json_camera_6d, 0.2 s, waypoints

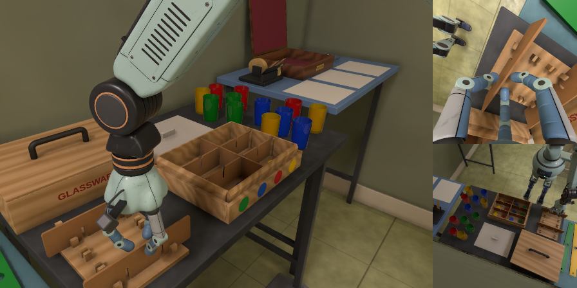R -126 165 561, -3 89 46, -74 -33 59, 25, tips 0 -21 147, 18 10 147, -18 11 146. Base. Camera 482, 3 -89 -46
{"arm": {"position": [-0.126, 0.165, 0.561], "rotation": [-0.673, 0.327, -0.664, -0.739, -0.330, 0.587], "gripper": 0.025, "thumb": [0.000, -0.021, 0.147], "index": [0.018, 0.010, 0.147], "middle": [-0.018, 0.011, 0.146]}, "base": [0.000, 0.000, 0.000]}

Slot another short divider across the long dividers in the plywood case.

{"arm": {"position": [-0.127, 0.171, 0.564], "rotation": [-0.681, 0.321, -0.658, -0.732, -0.334, 0.594], "gripper": 0.014, "thumb": [0.000, -0.016, 0.147], "index": [0.013, 0.007, 0.147], "middle": [-0.014, 0.009, 0.146]}, "base": [0.000, 0.000, 0.000]}
